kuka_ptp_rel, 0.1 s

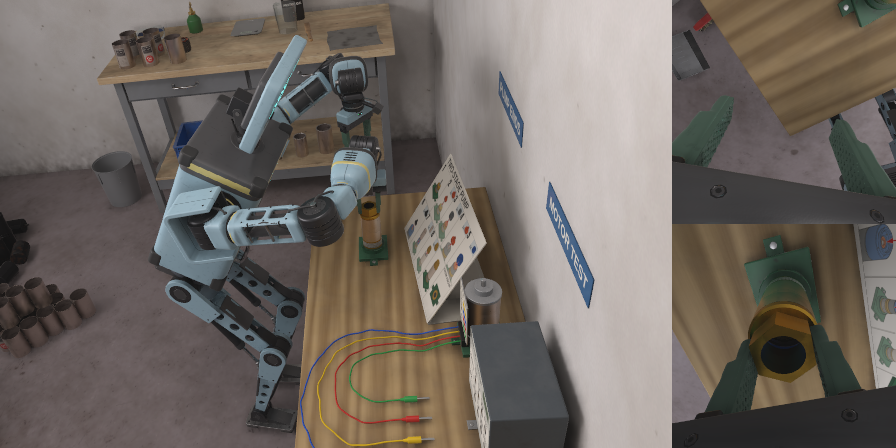R joints 131 14 -88 97 102 -94 -15, 458 -4 163, -1 0 -100, 99 15 -1, 43. L joints 143 45 -81 115 -63 106 -139, 405 194 273, 0 1 -100, -56 -83 -1, 81. Torso joints 370. Base. Camera 744 -1455 1256, -21 77 -61, 98 17 -12

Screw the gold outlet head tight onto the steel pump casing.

R: PTP_REL {A1 0.25, A2 0.09, A3 -0.39, A4 0.07, A5 0.21, A6 0.44, A7 7.41}
R: GRIP(33.2)
L: PTP_REL {A1 -0.05, A2 -0.03, A3 -0.03, A4 -0.02, A5 -0.04, A6 -0.02, A7 -0.01}
